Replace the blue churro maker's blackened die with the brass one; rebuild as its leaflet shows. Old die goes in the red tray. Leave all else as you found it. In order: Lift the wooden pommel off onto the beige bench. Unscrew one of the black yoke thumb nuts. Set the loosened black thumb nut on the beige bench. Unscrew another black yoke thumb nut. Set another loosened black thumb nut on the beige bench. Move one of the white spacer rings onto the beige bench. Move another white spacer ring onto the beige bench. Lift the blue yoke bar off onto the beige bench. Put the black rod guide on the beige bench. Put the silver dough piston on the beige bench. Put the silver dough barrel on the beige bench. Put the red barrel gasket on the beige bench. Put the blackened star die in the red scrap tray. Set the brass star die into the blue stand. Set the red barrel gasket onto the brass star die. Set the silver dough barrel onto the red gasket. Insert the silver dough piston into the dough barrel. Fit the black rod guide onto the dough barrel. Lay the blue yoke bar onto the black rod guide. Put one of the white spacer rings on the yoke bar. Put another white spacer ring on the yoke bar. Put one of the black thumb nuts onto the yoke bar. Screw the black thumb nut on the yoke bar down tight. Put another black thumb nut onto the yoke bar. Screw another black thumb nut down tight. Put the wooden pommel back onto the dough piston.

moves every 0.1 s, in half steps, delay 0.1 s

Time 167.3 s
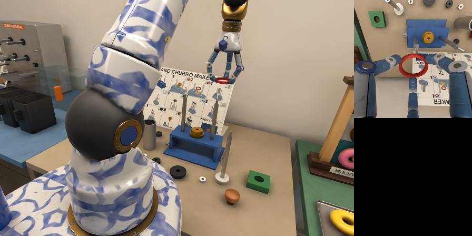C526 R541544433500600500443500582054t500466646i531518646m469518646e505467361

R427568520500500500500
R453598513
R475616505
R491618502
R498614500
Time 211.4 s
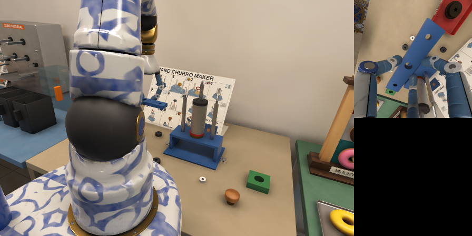C526 R479561426499600500542500591038t500469646i523513645m479512646e477458355

R602420530
R608428531
R612436532
R614448533
R612464532500498498500
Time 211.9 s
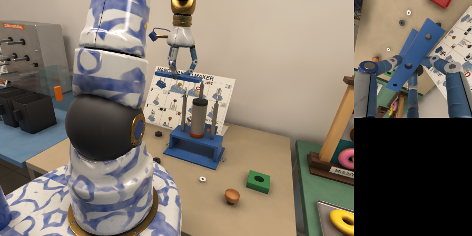C526 R507541434499600500542500591038t500469646i523513645m479512646e484459356

R594488529
R571510520
R540530512i501496500
R517540505
R504540501
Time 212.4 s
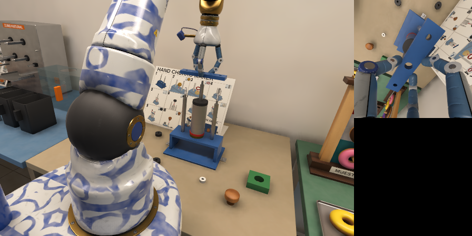C526 R527543439500600500541501591038t500469647i523513646m479512646e493465366

R500532500
R500518500
hold
hold
hold
hold
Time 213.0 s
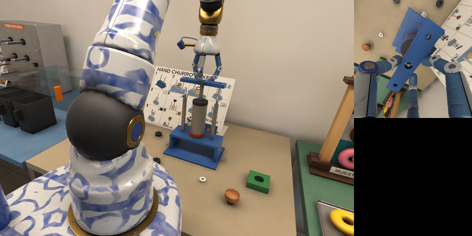C526 R527548439500600500541500591038t500469647i523513646m479512646e494466367

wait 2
R500502500
R500506500
R500508500
R498508500
R498508500
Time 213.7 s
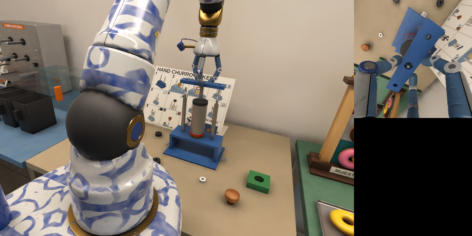C526 R527550439500600500541500591038t500469647i523513646m479512646e494467367

R500510500
R500510500
R500508500
R498508500
R498508500
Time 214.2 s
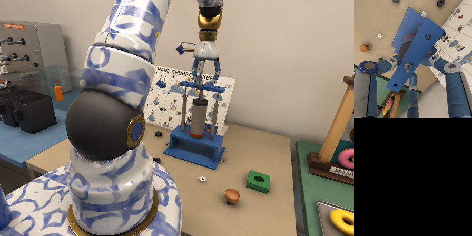C526 R527553439500600500541500591038t500469647i523513646m479512646e494467368

R500508500
R500510498
R500510498
R500510500
R500508500
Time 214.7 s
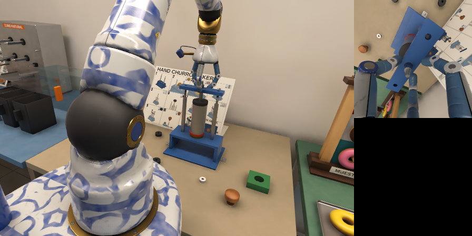C526 R527556439500600500541500591038t500469647i523513646m479512646e495467368

R500508500
R500508500
R500510500
R500510500
R500508498
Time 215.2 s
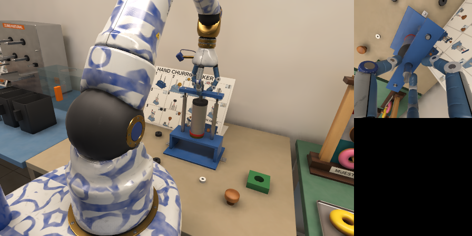C526 R527559439500600500541500591038t500469647i523513646m479512646e495468369

R500508498
R500508500
R500510500
R498510500
R498508500
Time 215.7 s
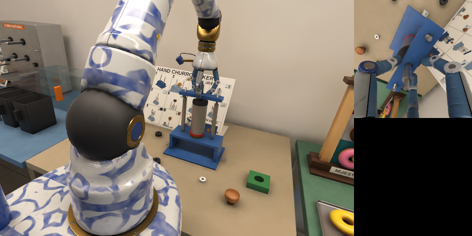C526 R527562439500600500541500591038t500469647i523513646m479512646e495469370

R500508500
R500510500
R500510500
R500508500t500505499i501498500m500497500
R500504500t500502500i500499500m500499500
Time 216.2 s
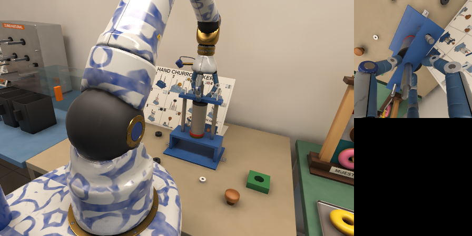C526 R527564439500600500541500591038t500469647i523513646m479512646e496469371

Rt500499500i501500500m499500500
Rt500499500i501501500m499501500
Rt500498500i502501500m498501500
R500500498t500498500i503501500m497501500
Rt500495499i507503500m493503500
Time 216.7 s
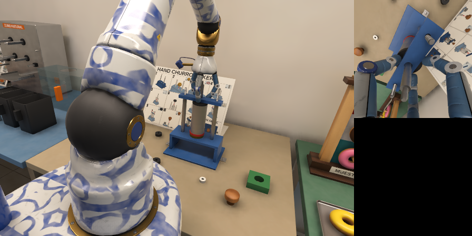C526 R527565439500600500541500591042t500466647i524514646m478514646e496469371

R500500500i508504500m491505500
Rt500498500i506504501m492504501
hold
hold
hold
R500492500i501500500m499501500
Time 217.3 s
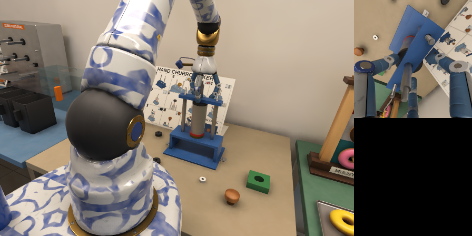C526 R527565439500600500541500591058t500462647i532519647m468518647e496469371

R500468500
R500440500
R500410500
R498396498t500504500i496498500m504498500
R489408496500496502500t500510500i491495500m509495500
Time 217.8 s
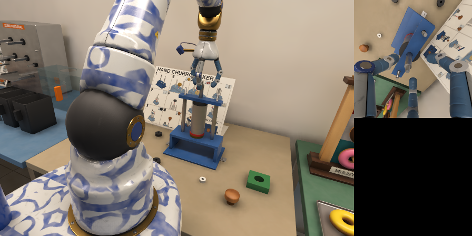C526 R527550439501600500541499591059t500463647i533519647m467519647e494467368

R469434490500492502500t500512500i489494500m511493500
R436466481500486500500t500502499i498499499m503498499
R405498473498482500500t500505498i493496497m507496497
R389530466498482500500t500504500i497498500m503498500
R385554465500482500500t500503500i497498500m503498500
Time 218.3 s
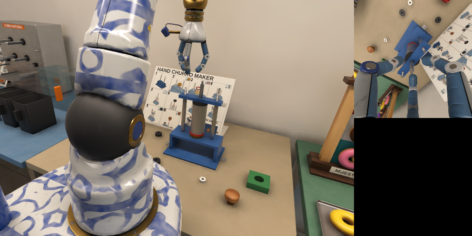C526 R511539435500600500531500595036t500473646i523513645m478513645e488461359

R390574466500482502500t500503499i496498499m505497499
R400590470500484502500t500501500i499500500m501500500
R413604475500486502500t500502500i498499500m502499500
R425614477500486502500t500498501i502501501m498501501
R441622480500488500500t500499500i500500501m501499500
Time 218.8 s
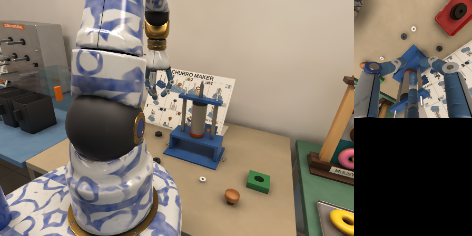C526 R484563427500600500516500599029t500477646i520512646m481511646e480458356

R456628485500490500500t500503499i495497498m505497498
R471632490500492502500t500499500i501500500m499500500
R483632495502494502500t500503500i497498499m503498499
R493620496t500499501i502502501m497502501
R498600500
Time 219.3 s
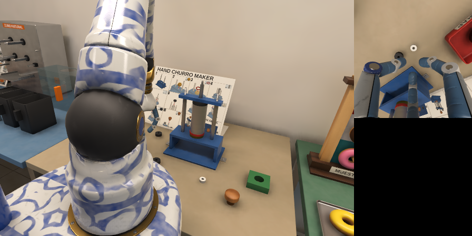C526 R474598424500600499508501600026t500478646i518510645m483510645e479468374

R502572500i502501501m497502501
R504546503m498501501
R502520500
hold
hold
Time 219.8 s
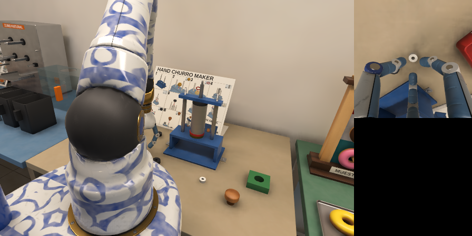C526 R474613424500600500508500600030t500477646i520511646m480512646e478478385

hold
R502522502
R500544502
R500548502
R500538500t500502500i498499500m502499500
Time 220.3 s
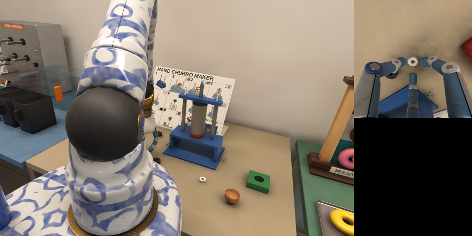C526 R474619424500600500508500600030t500477646i520511646m480512647e478481388

R500520498t500505500i496498500m504498500
R500506500m504498500
Rt500505500i496498500m504498500
Rt500505500i496498500m504498500
Ri496498500m504498500
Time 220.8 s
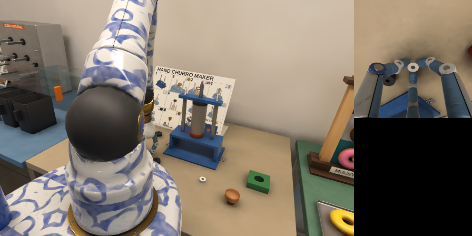C526 R474622424500600500508500600020t500483646i516509646m484509647e477485391

Rt500501500i499500500m501500500
Rt500503498i496497497m505497497
Rt500506496i491495495m509495495
Rt500506497i492495496
Rm507496496
hold
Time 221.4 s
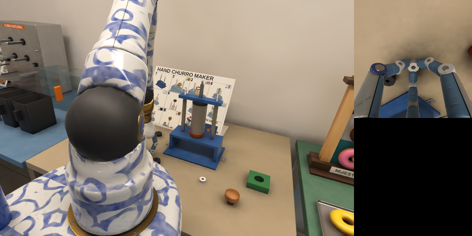C526 R474622424500600500508500600016t500484646i515508646m486508646e477485391

Rm507496497
hold
hold
R500476500
R500446500
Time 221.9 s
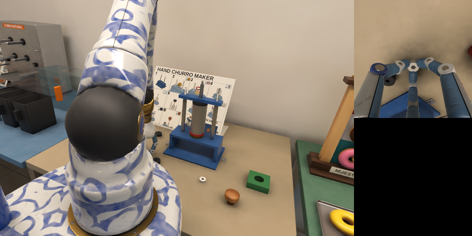C526 R474622424500600500508500600016t500484646i515508646m486508646e477485391

R500412498
R502386498500498500500
R507372504498494500500
R515368507498488500500
R528368516498482500500
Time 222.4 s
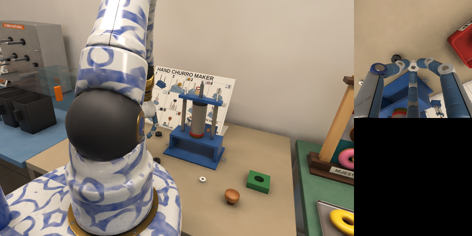C526 R475598424500600501506499600016t500484646i515508646m486508646e479469375

R539370522498478500500
R552378527498474500500
R565386533498470500500
R577394542498464500500
R585406545498462500500
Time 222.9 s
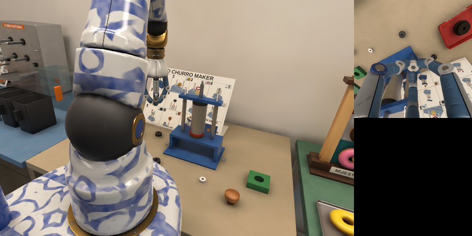C526 R486564430500600501485499599016t500484646i515508646m486508646e483460359

R590428548498460500500
R589452546500460500500
R574486539500462500500
R553516529500468500500
R529534516500480500500
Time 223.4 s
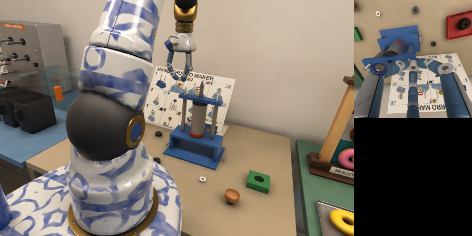C526 R508548441500600500451500587016t500484646i515508646m486508646e492464364

R513536507500490498500
R502522500
R500508500
hold
hold
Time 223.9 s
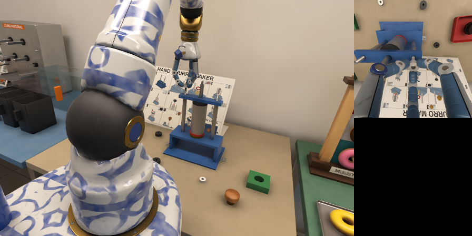C526 R512554444500600500442500582016t500484646i515508646m486508646e495467368

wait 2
R500502500
R500506500
R500510500
R500510500
R500510500
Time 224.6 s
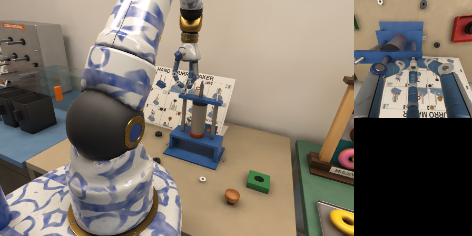C526 R512556444500600500442500582016t500484646i515508646m486508646e495467368

R500508498
R500508498
R500508500
R500510500
R500510500
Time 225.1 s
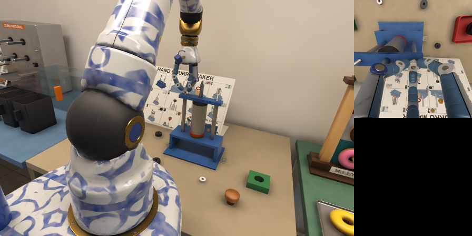C526 R512558444500600500442500582016t500484646i515508646m486508646e495468369

R500508500
R500508500i492496496m506495497
R500510500
R500510500
R500508500t500504498i494497497m505497497
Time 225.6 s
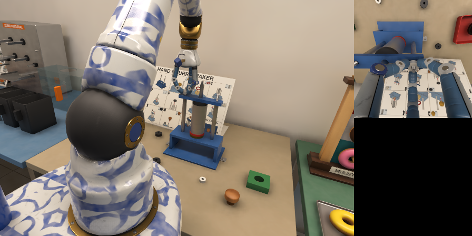C526 R512561444500600500442500582016t500484646i515508646m485508646e495468369

Rt500501499i498499499m502499499
R500502500500502500500t500499500i501500500m500501500
Rt500499500i501501500m499501500
Rt500498500i502501500m498501500
Rt500498500i502501500m498501500
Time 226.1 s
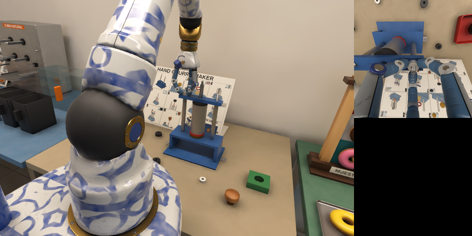C526 R512562444500600500443500582019t500483646i515509646m484509646e495469370

Rt500496500i504502500m497502500
Rm498501500
Rt500497500i504502501
Rt500498500
R500486498
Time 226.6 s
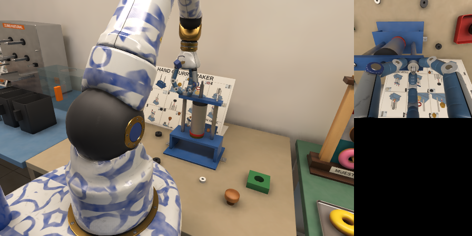C526 R512562444500600500443500582026t500479646i519511646m482510646e495469370

R500462498i503502501m499501500
R500436498i501501500
R500418498t500499500m498501500
R505420483t500499501i499500500
R514434460
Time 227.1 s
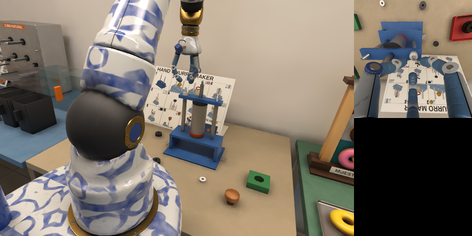C526 R512548443500600500443500582030t500477646i521512646m480511646e494466366

R524458431500500502500
R533482405
R536512391
R536542389
R532570398
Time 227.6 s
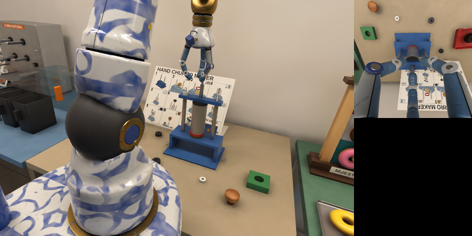C526 R520543420500600501443499582030t500477647i520512647m480511646e490457349

R530588410
R525602425
R520610439
R516618452
R512622462500498500500
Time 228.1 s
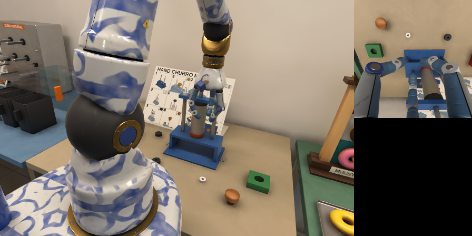C526 R527569400500600500443500582030t500477647i520512646m480511646e491456344

R510624471
R506626479
R503616486
R502602492
R501578496
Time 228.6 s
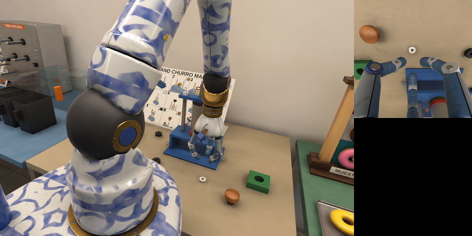C526 R529602393499600500442500582030t500477647i520512646m480511646e506466358

R500554500
R500530500
hold
hold
R500504502
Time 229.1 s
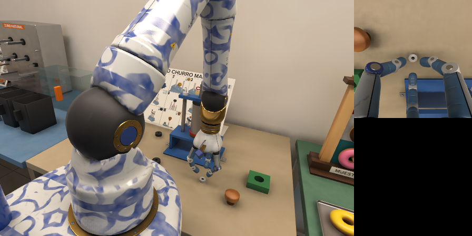C526 R529612393500600500442500582030t500477647i520512646m480511646e512474367

R500522502
R500540500
R502544500
R502538500t500503500i498498500m502500500
R500522500t500506500i496497500m504498500
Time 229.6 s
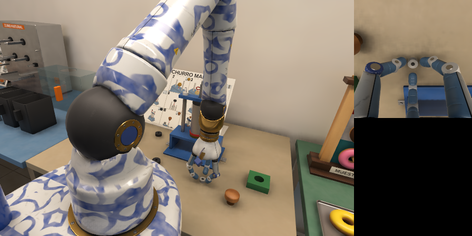C526 R529621393500600500442500582030t500477647i520512646m480511646e515479371

hold
Rt500506500i496498500m504498500
Rt500506500i496498500m504498500
Rt500506500i496498500
Rt500502499i498499499m501499499
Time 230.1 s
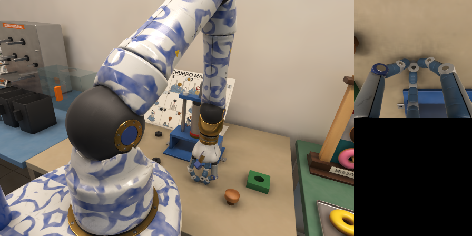C526 R529622393500600500442500582018t500485647i516509647m484509647e516481373

Rt500504497i494496496m505496497
Rt500507496i491494495m509495496
Rm508495496
hold
Rt500506497i492495496
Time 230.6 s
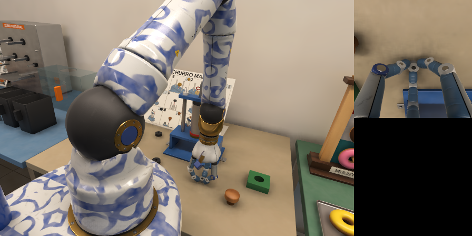C526 R529622393500600500442500582016t500485647i515509646m485509646e516481373

hold
R500496500
R500476500
R500450500
R500416500
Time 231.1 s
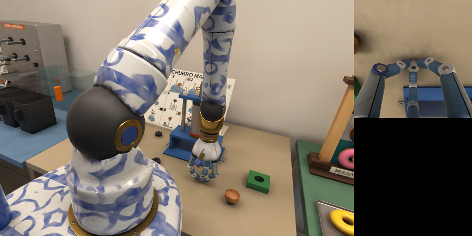C526 R529619393500600500442500582016t500485646i515509646m485509646e515480371

R502390502
R502374509
R505370515
R509370526
R513372537
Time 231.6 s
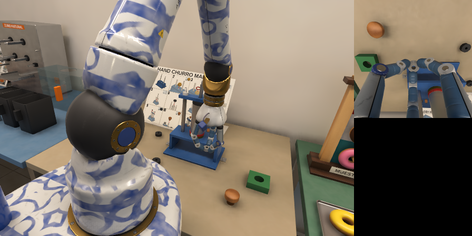C526 R530588396500600501442500582016t500485646i515509646m485509646e503463354

R515378550
R519382561
R522390574
R526400585
R527424591
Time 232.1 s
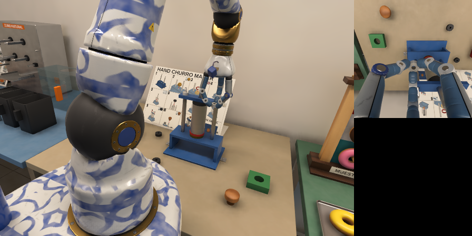C526 R535556411500600500442500582016t500485646i515509646m485509646e495458347

R527452589
R522488574
R516518554
R510534531
R504536513
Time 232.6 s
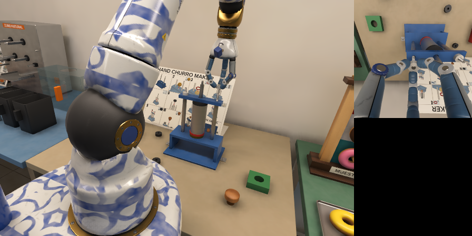C526 R540550429499600500442500582016t500485646i515509646m485509646e502465359

R500522502
R500508500
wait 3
R500500500
R502502498
R502506498
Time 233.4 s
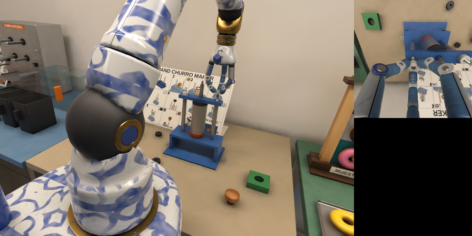C526 R540554430499600500442499582016t500485646i515509646m485509646e504467361

R500508500
R500510500
R500510500
R500508500
R500508500
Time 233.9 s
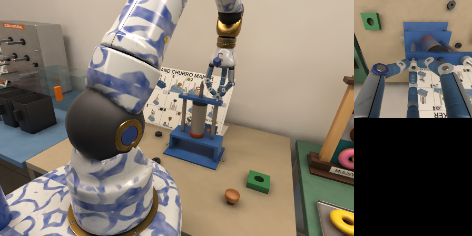C526 R541557430499600500442499582016t500485646i515509646m485509646e504467362

R500510500
R500510500
R500508500
R500508500
R500510500
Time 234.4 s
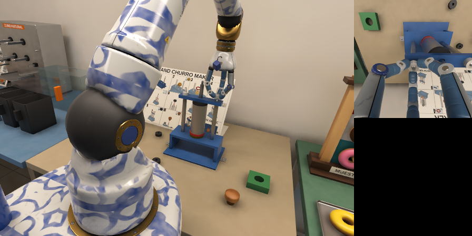C526 R541559430499600500442499582016t500485646i515509646m485509646e505468362

R500510500
R500510500
R500508498t500505498i494496497m505498498
Rt500502499i498499499m502499499
R500500500t500499500i501500500m499500500
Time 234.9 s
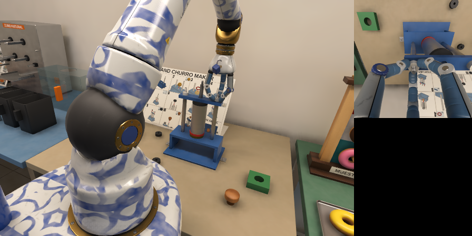C526 R541562430499600500442499582016t500485646i515509646m485509646e505468363

R500500502500502500500t500498500i501501500m499500500
Rt500498500i501501500m498501500
Rt500498500i502501500m498501500
Rt500496500i503502500m496502500
Ri502501500m498501500
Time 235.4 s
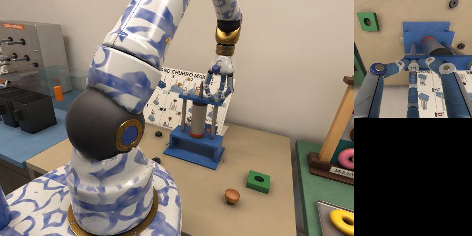C526 R541562430499600500443500582022t500482647i517510647m483510646e505468363

Rm499500500
Rm501500500
R500488498
R500468498
R498444500500498500500t500495500i504502500m496502500
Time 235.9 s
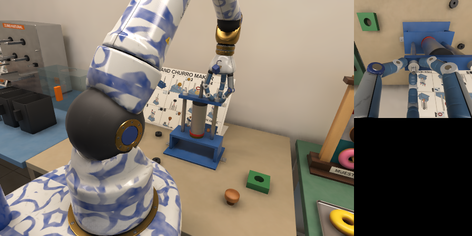C526 R541561430499600500443500582026t500479647i519511647m482511646e505468363

R498422500500496500500t500493500i505503500m494503500
R487416495500488500500i505503500
R462428488500476500500
R432450481498466500500
R403476473498456500500
